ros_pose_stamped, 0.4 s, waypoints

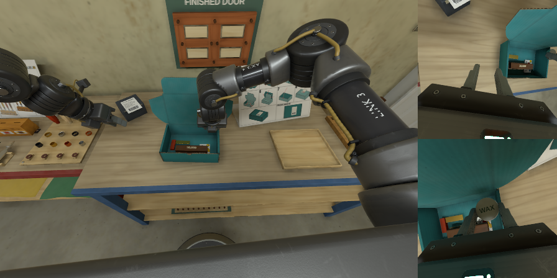R 588 -64 117, 46 -5 -89, -11 -99 0, 47. L 553 286 211, 39 -28 -88, -27 -95 18, 35. Base. Camera 126 -7 620, 62 -6 -78, -9 -100 0
right_pose: {position: {x: 0.5884, y: -0.0643, z: 0.1168}, orientation: {x: 0.970, y: -0.055, z: 0.238, w: 0.014}}
right_gripper: {position: 0.0475}
left_pose: {position: {x: 0.5533, y: 0.2863, z: 0.2108}, orientation: {x: 0.962, y: -0.113, z: 0.217, w: 0.120}}
left_gripper: {position: 0.0347}
base: {forward: 0.0000, left: 0.0000, turn_left: 0.000}

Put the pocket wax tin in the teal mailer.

right_pose: {position: {x: 0.6084, y: -0.0138, z: 0.1106}, orientation: {x: 0.969, y: -0.054, z: 0.240, w: 0.012}}
right_gripper: {position: 0.0394}
left_pose: {position: {x: 0.5531, y: 0.2866, z: 0.2103}, orientation: {x: 0.962, y: -0.113, z: 0.217, w: 0.120}}
